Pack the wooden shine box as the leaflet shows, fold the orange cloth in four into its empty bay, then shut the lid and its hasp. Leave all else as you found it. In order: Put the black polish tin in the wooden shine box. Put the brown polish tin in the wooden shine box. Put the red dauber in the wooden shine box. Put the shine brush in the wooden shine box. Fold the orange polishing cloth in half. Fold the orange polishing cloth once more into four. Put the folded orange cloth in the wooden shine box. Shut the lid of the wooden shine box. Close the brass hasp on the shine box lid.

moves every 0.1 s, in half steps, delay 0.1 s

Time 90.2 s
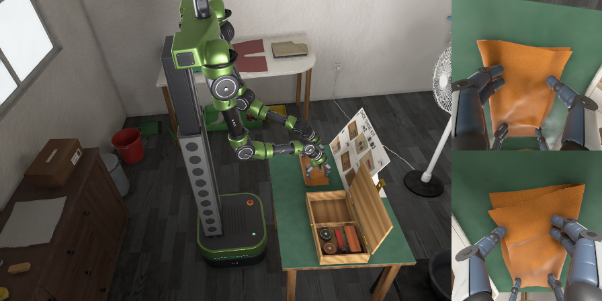C543 R591843552503600500400503501072t500457645i512547646m488546646e492761531 L590843591503600500600497499070t500542645i512455646m488455646e497758627

Rt500498500 Lt500502500
R496504499500500500500t500496500i500507500m500508500 L501502503t500503500i500493500m500492500
Rm500506500 L503502503500500500500i500495500
Rt500495500i500507500m500507500 L504504501t500504500i500494500m500494499
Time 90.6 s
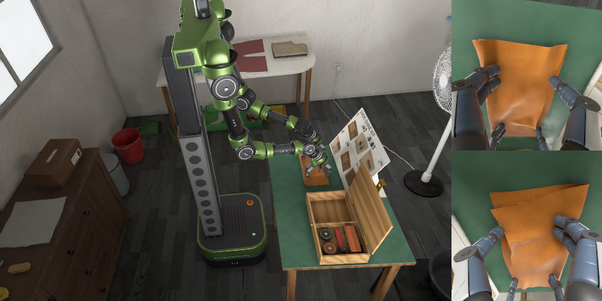C543 R591843552502600500400502500080t500454645i512551646m488551646e492761531 L591843591502600500600498499080t500547645i512450646m488449646e498758626

L504504501
R496504499t500495500i500507500m500508499 L504502501t500505501i500494500m500494500
R496504499500500500500t500496500 L504502501t500504500i500496500m500496500
Rm500505500 L504502501m500498500
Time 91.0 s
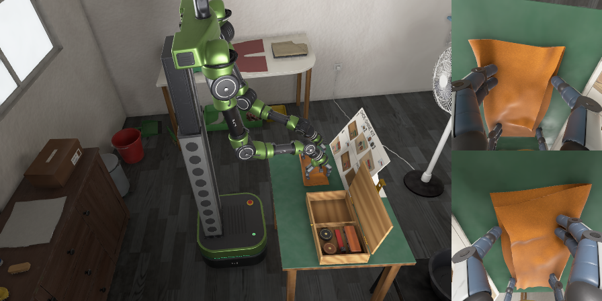C543 R591843552502600500400502500089t500449645i512555646m488555646e492761531 L592843591502600500600498499089t500551645i512445646m488444646e500758626

Ri500503500m500500501 Li500499500m500501500
R496500501i500502500m500495501 L499500502m500503501
R496490501m500494500 L499488502i500502501m500504501
R496476501i500501500m500494500 L499474502i500503501m500505501
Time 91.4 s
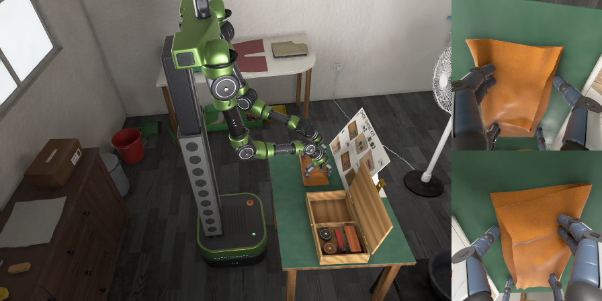C543 R591843552501600500400501500094t500446646i512556646m488559646e493761531 L593843591502600500600498499094t500554645i512443646m488442646e501757625

R498456499m500495500 L499456502m500505500
R498440499i500497500m500498500 L497440501i500503500m500503500
R498430499i500496500 L497430501
R498428499 L497428501i500502500
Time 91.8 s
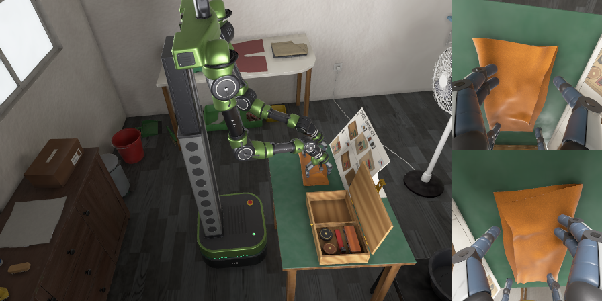C543 R591838551502600500400502500092t500446646i512557646m488553646e491761531 L593838591502600500600498499090t500554645i512445647m488447646e499758626

R498446499 L497448501
hold
L498488499
R499496502
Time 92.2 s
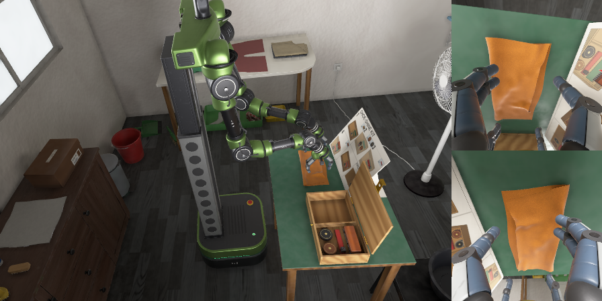C543 R591829551502600500400502500090t500446646i512554646m488552646e489762530 L593829592502600500600498499089t500554645i512447647m488447646e497759627

hold
hold
hold
R495500496514532507500t500504500i500495500m500495500 L475488546499488502500t500495500i500504500m500505500
R492500493527564514500t500512500i500487500m500487500 L451480591499474504500t500487500i500511500m500512500
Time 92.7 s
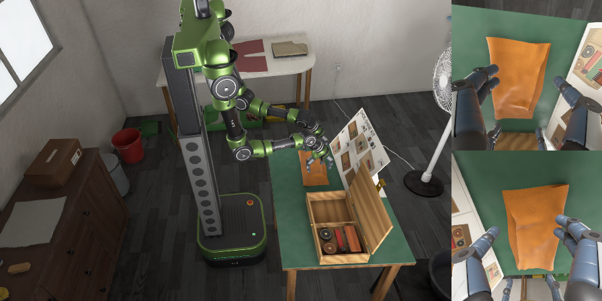C543 R591828551502600500400502500090t500446646i512554646m488552646e489762530 L593828591502600500600498499089t500554645i512447647m488447646e496759627

R493500489540592518500t500512500 L432472633499464504500i500511500m500512500
R493500489543602517500t500512500i500487500m500487500 L424470647499460502500t500488500i500512500m500512500
R494502487543606517500t500512500i500488500m500488500 L424470654499458502500t500488500i500512500m500512500
R496502486541608517500t500502500i500498500m500499500 L424472654499458502500t500495500i500511500m500510500
